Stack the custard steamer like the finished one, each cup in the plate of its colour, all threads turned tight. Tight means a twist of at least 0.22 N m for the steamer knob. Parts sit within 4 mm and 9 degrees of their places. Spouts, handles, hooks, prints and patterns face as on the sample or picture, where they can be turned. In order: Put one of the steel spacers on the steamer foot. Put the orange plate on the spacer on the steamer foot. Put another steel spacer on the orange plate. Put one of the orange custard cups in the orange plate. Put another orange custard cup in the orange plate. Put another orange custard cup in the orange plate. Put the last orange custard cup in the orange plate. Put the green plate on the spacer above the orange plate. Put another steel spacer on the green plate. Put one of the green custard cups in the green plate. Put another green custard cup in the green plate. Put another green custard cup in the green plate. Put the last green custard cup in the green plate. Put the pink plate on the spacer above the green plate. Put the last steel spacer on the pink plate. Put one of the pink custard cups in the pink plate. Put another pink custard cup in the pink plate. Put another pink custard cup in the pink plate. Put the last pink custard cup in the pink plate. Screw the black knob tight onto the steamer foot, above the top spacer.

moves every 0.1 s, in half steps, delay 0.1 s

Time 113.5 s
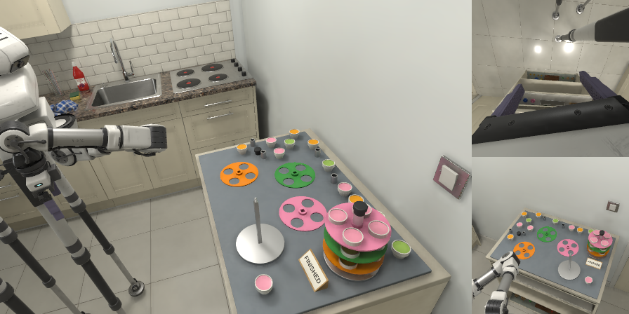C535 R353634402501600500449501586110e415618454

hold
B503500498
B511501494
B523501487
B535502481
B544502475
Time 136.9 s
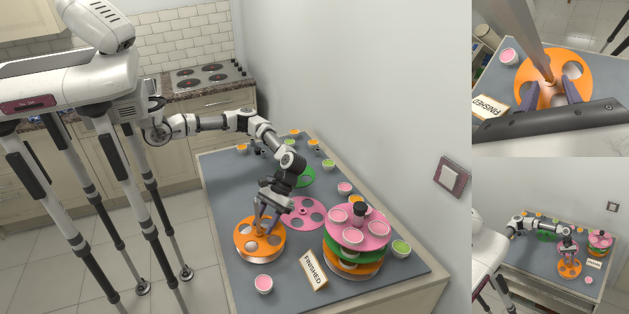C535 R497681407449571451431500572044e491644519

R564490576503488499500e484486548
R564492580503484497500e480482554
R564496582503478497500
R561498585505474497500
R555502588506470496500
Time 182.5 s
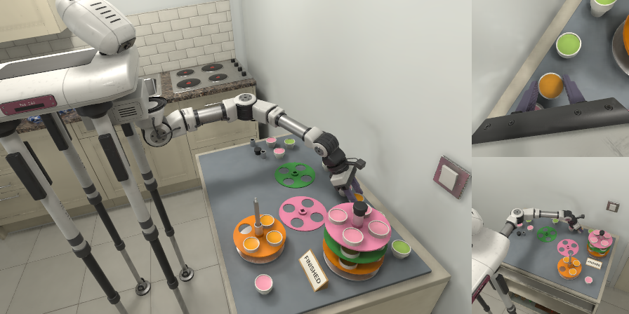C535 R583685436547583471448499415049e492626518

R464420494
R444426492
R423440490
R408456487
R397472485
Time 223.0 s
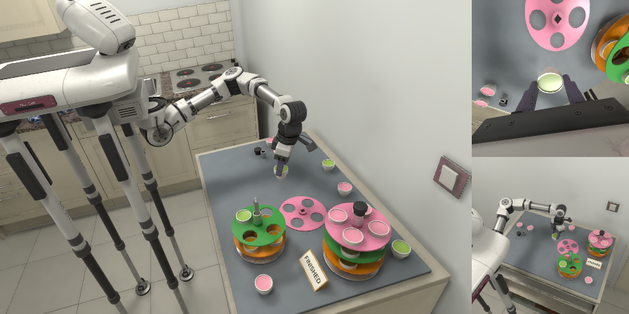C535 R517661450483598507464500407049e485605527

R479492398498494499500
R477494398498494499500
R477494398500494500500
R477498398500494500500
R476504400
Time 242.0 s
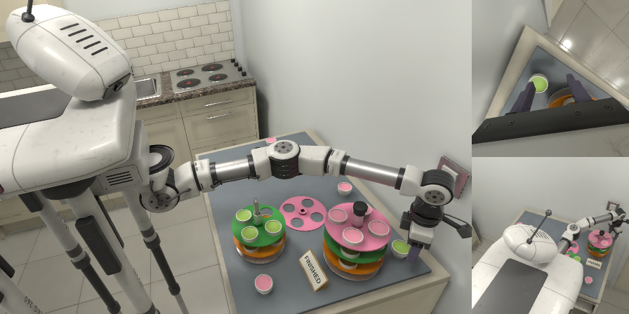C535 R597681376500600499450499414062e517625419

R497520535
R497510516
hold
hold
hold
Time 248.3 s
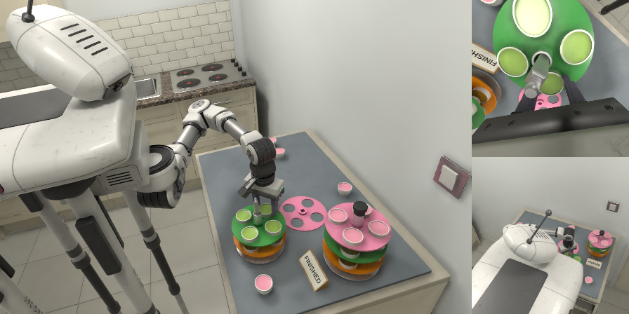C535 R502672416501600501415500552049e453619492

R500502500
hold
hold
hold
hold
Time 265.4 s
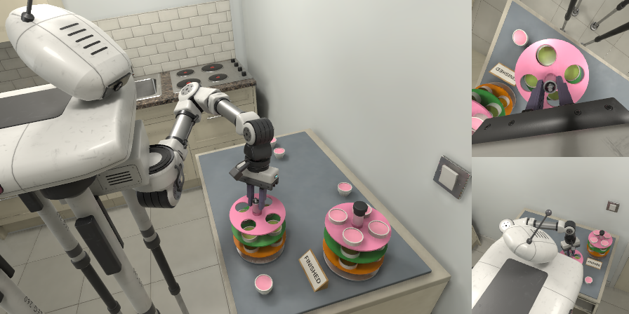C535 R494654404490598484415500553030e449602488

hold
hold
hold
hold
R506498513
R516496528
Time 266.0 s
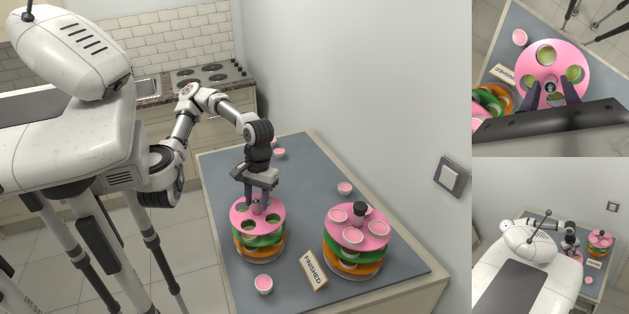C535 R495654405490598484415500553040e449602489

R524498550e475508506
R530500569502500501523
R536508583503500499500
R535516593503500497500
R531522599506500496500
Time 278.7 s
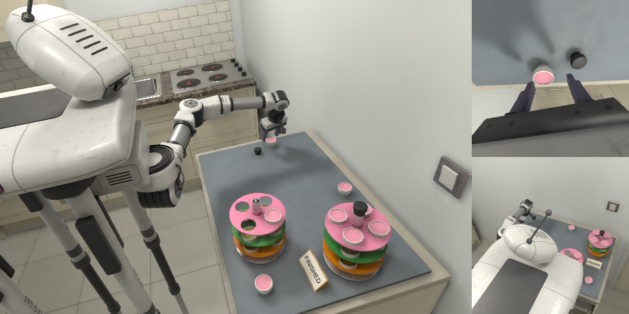C535 R518682544483593532412501452063e443619494

R507506517
hold
hold
hold
R500512500
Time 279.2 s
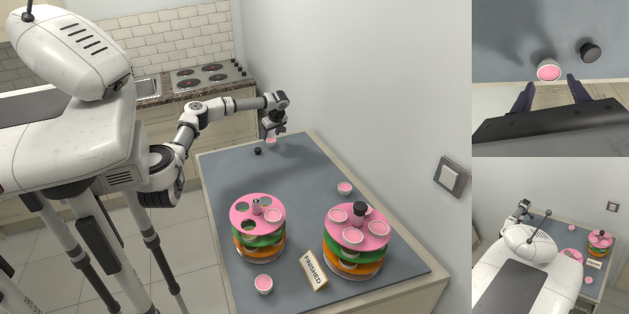C535 R519684549484593533412501452063e446621494

R500524500
R502524501
R502518501500500500460
R500512500500500500460
R500510500500500500460
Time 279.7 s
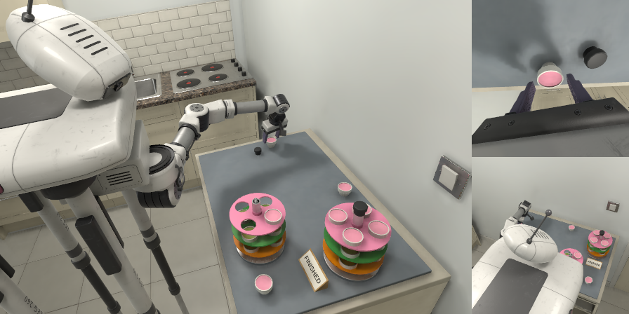C535 R519689549483593533412501452063e446624494

hold
R501502498500500500460
R501502498500500500490
R500502500500500500490
R500502500500500500490
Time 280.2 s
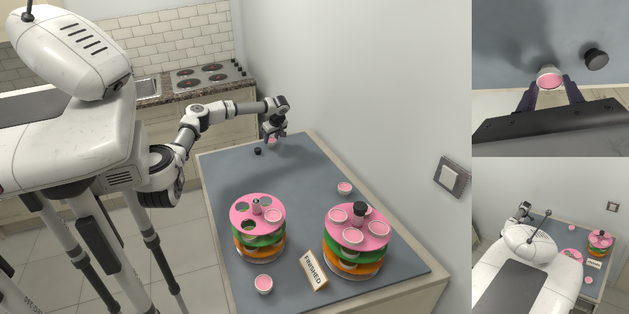C535 R519690549483593533412501452048e446624494

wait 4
R498490499
R497474497
R490450491
R481432481e470470503
R463430465e448466504
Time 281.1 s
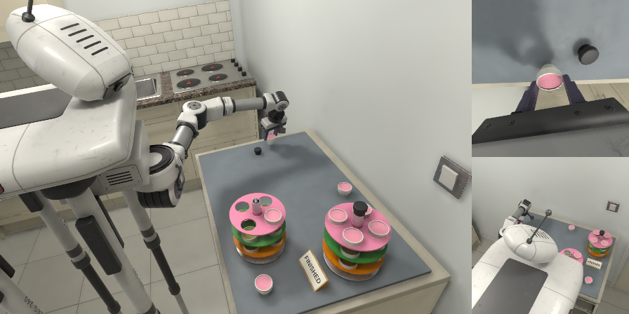C535 R517680546483593533412501452048e442619494

R449438452e432456501
R438452438
R433464428
R433472423
R433480421
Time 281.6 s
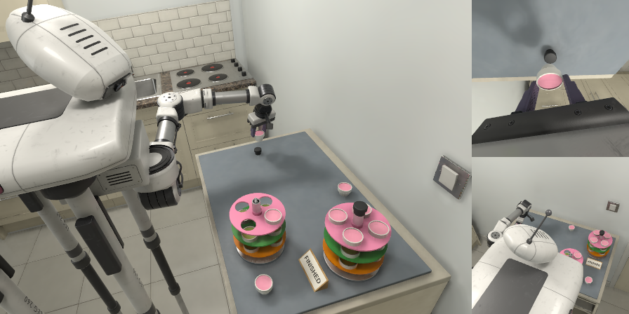C535 R502669532484593534412502453048e425610493

R435486416497496501500
R436490414497492501500
R439492411497482501500
R441492409500472500500e461486485
R444492406500462500500
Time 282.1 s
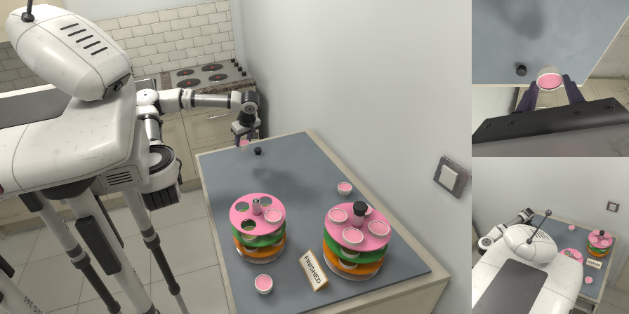C535 R485665509480593532417501445048e407603489

R450492403497458501500
R455490401497456501500
R460488398498454499500
R467486396498454499500
R471484396499454502500
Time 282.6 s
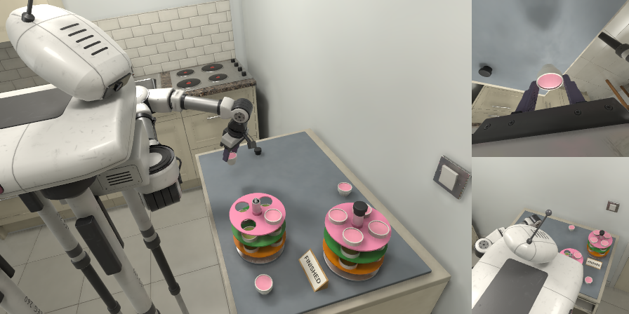C535 R472663482470593522444502417048e401598485

R480480394499454502500e513486500
R487478393498454499500e519502506
R491478392498456499500e526506511
R495476393497458501500e536504512
R501474393497466501500e547494509
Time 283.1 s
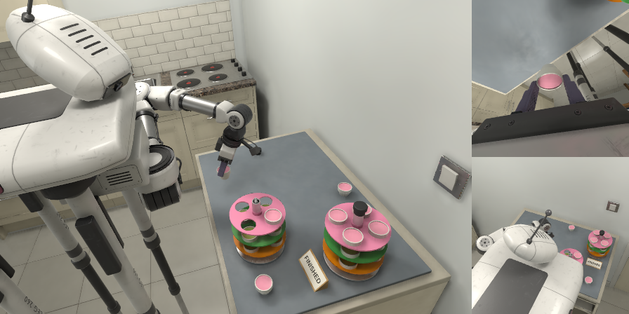C535 R467657454464593509482502402048e404595485

R510474394498476499500e565500513
R515474396498488499500e582496512
R521474397e604498509
R529476398497498501500e618492501
R539480406e626500493
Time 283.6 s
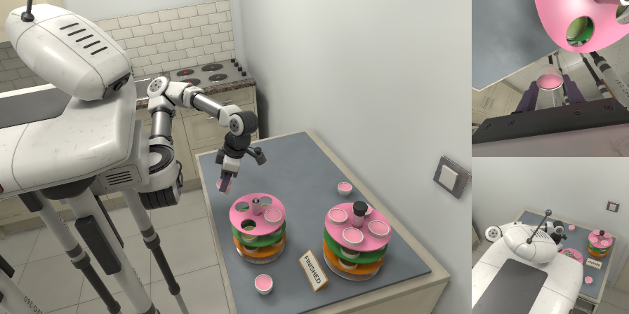C535 R470650426463593503496502400048e424594488

R545486426e612500486
R547494448e584492481
R540502473e551492485
R532508494e528500492
R518506502e511504497
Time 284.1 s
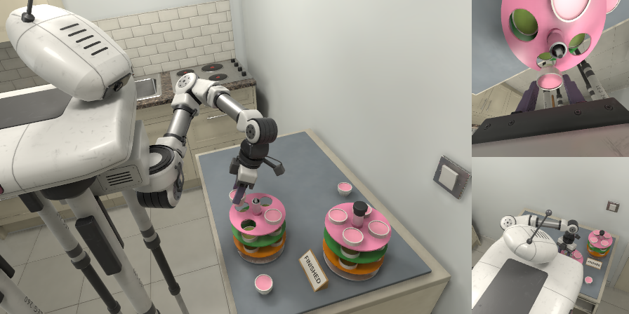C535 R481649411463593502497501400048e450592484

Re504502499
R500500500501500498500
hold
R500502500
R500512500
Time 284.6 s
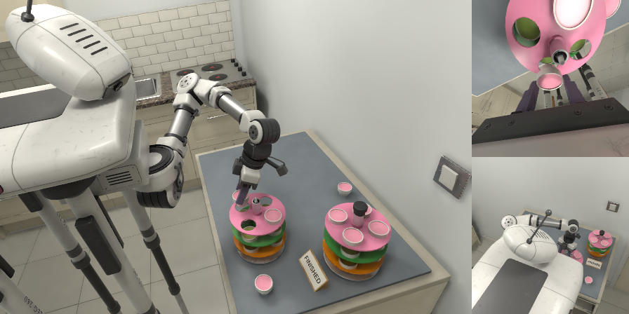C535 R482649411463593502497501400048e451592484

R500526500501500498500
R500530500
R500528500
R500522500
R500516500
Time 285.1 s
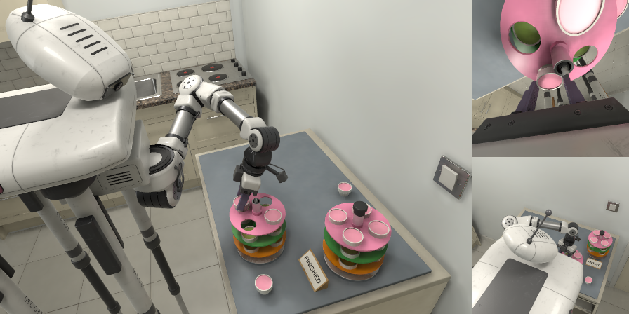C535 R482656411464593502497501400048e452595485

R500512500
R500510500500500500514
hold
hold
hold
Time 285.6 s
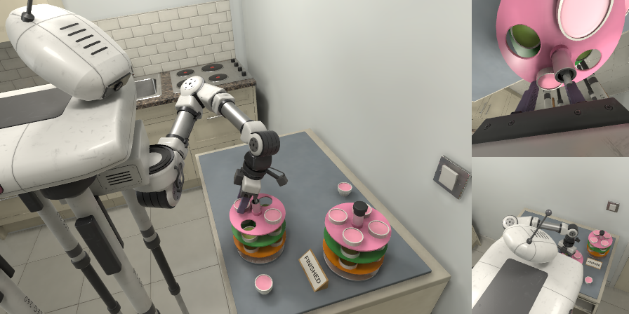C535 R482659411464593502497501400056e452596485

hold
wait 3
R500486500
R501470498
R499450491e508510501
R495438482e517512499
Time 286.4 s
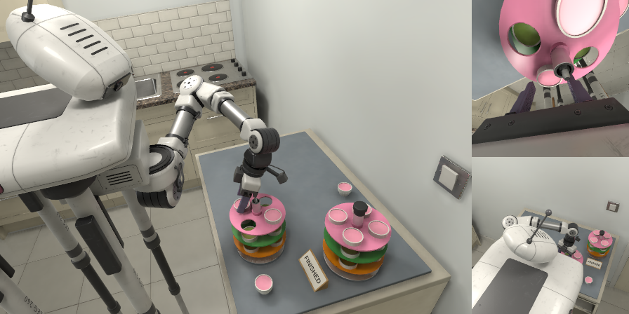C535 R482655411464593502497501400062e452594485

R492446468
R488460452e533474477
R488480429e566494471
R489500412e598518463
R498516403499500502500e612520448
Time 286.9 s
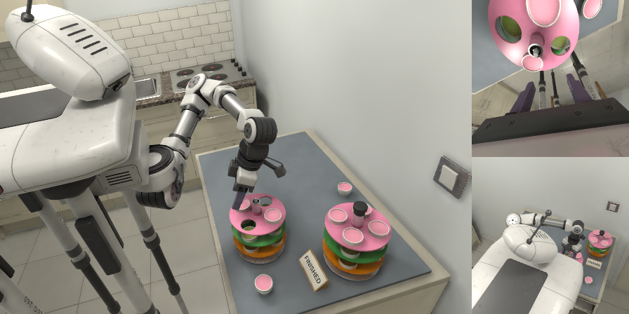C535 R480643400465594502497501400062e461593481

R512528401e614524434
R525540405e607532430
R536550415e590528431
R543566432
R543580447
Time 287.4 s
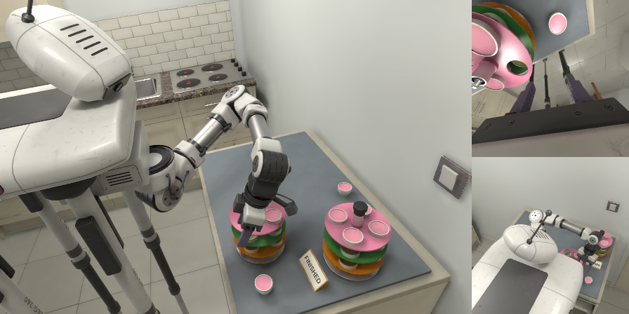C535 R484652374464593502496501400062e490600463

R537594464498498499500
R530600478
R520594490498500499500
R514582496
R508560501
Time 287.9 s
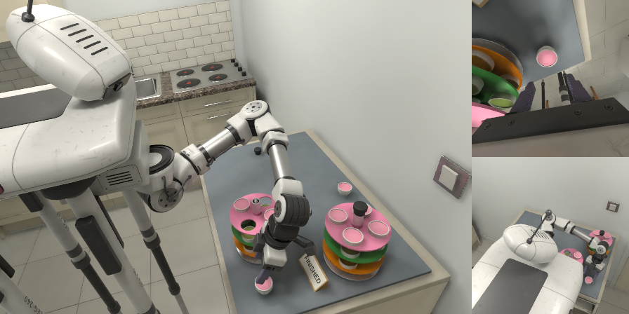C535 R493678365463593502497501400062e502612453

R506538502
R502518501
hold
hold
hold
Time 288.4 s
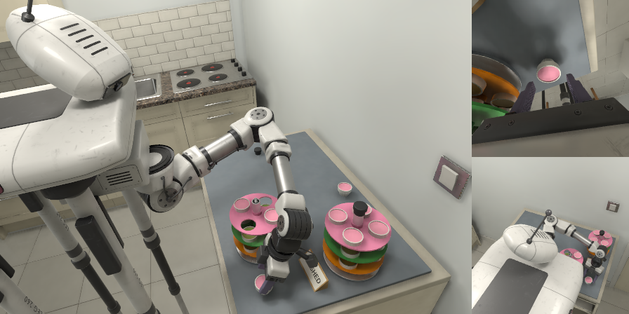C535 R494685365463593501497500400062e503614453

R502512501
R501522503
R500522500
R498518499500500500460
R500514500500500500460
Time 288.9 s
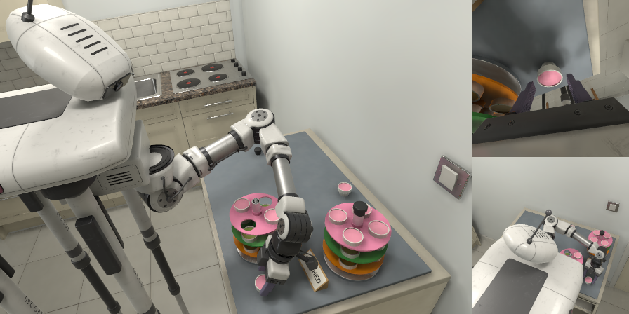C535 R494689365463593501497500400062e504616453

R500510500500500500460
hold
R500502500500500500460
R500502500500500500490
R500502500500500500490
R500502500500500500490
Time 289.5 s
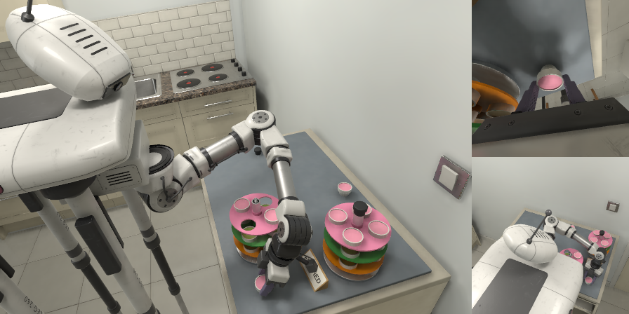C535 R494691365463593501497500400048e504617452

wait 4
R500490500
R500474500
R499450502500498500500e491482510
R499430504500492500500
R496414505500476500500
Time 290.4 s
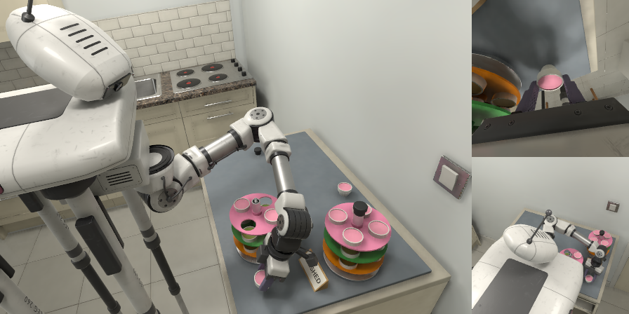C535 R494683365463593501499500400048e503614453

R496404507500462500500
R491402514500454500500
R488406523499452502500
R484416537499452502500e431482564
R479428550499452502500e426510571
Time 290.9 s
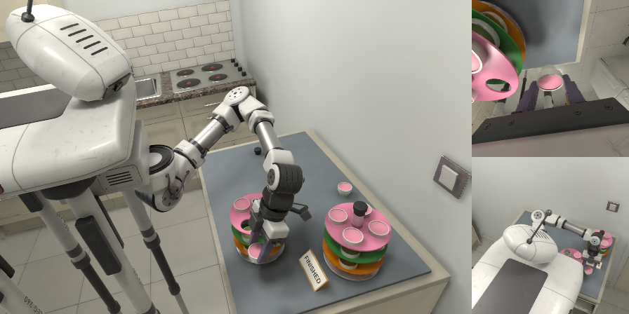C535 R491655371467593485540500408048e486600468

R483448558499458502500e419508566
R486468561501464503500e416500559
R490490562502472501500e420508552
R492506563500480500500
R495514553500488500500
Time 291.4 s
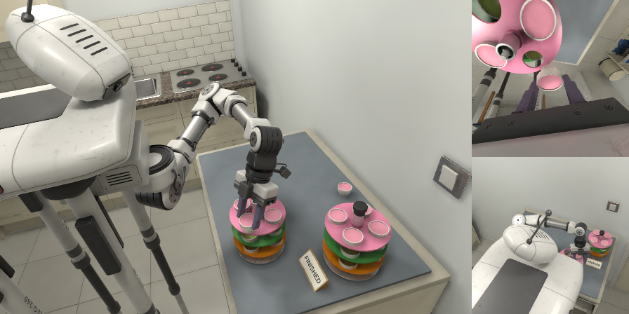C535 R487649388473593475567500426048e464603484

R499514535
R499508516
hold
hold
R500516500
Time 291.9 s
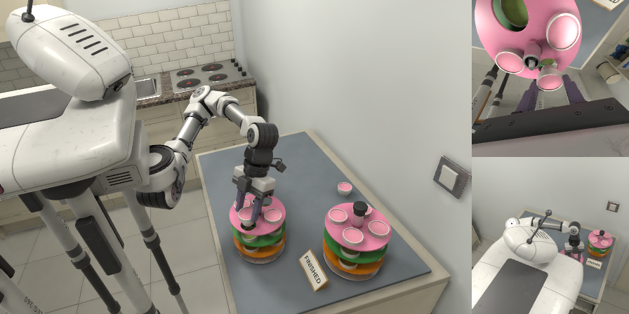C535 R487650392473593475568500427048e459605486

R501534503
R501534503
R500526500
R500520500
R500514500501500498514
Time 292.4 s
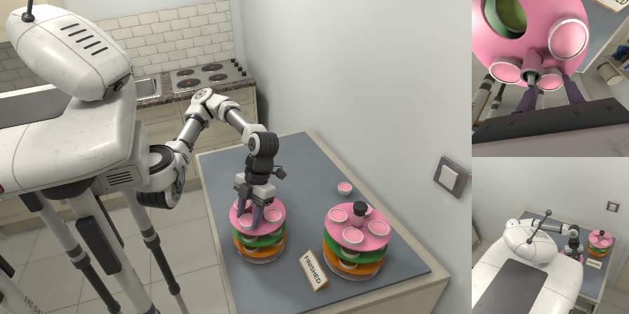C535 R487658393473593475568500427048e459608487

R500508500
hold
hold
hold
hold
